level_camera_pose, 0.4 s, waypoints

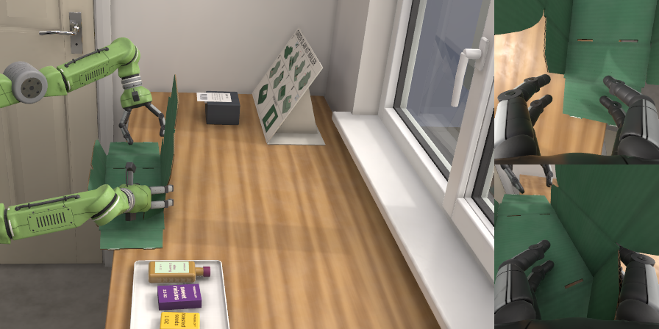R -185 916 1542, 34 37 86, 94 -19 -29, 79, tips 19 -48 147, 18 47 147, -18 48 147, -18 -47 146. L -243 898 1849, 30 90 -33, -95 23 -22, 80, tips 18 48 147, 18 -48 147, -18 -49 147, -18 48 147. Base. Camera 954, 3 47 88, 100 -7 0
R454729635534537586594481471079t500500500i500500500m500500500r500500500 L439724712530590467405523478080t500500500i500500500m500500500r500500500 B500500500

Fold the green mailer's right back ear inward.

R453732636535538586593480470077i500498500m500500499r500496501 L445728700542570442410525465080
